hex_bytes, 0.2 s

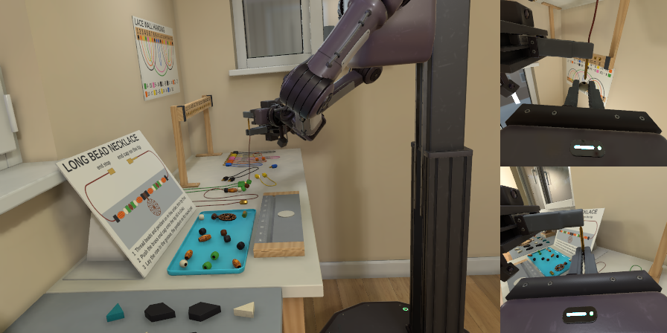R -16 209 1324, -77 0 -64, -64 1 77, 4. L -15 146 1317, -64 0 77, -77 0 -64, 16. Base. Camera 417, -2 24 97, 100 8 0

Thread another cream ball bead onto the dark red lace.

800800800800800800FFF800800800800800800EB6800800800
